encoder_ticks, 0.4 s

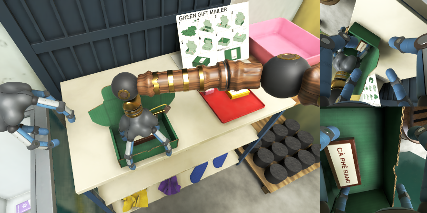R joints 13 68 -90 71 79 -91 -64, 681 23 862, -21 -4 -98, -53 84 8, 173, tips 0 -97 179, 97 0 179, 0 96 179, -101 -1 179. L joints 42 73 -73 68 95 -95 -88, 794 256 1046, -13 -45 -88, 36 81 -47, 90, tips 0 55 179, 55 0 179, 0 -55 179, -55 0 179. Torso joints 395. Base. Camera 362 152 1530, 53 -32 -78, -53 -85 0
2201,2826,1020,2860,2943,1011,1319,173,0,-97,179,97,0,179,0,96,179,-101,-1,179,2524,2879,1219,2822,3133,972,1048,90,0,55,179,55,0,179,0,-55,179,-55,0,179,395,0,0,2048

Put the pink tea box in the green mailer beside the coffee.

2206,2842,1037,2879,2955,980,1332,174,0,-97,179,96,0,179,0,96,179,-97,0,179,2524,2879,1219,2823,3134,972,1049,90,0,55,179,55,0,179,-1,-55,179,-55,0,179,395,0,0,2048
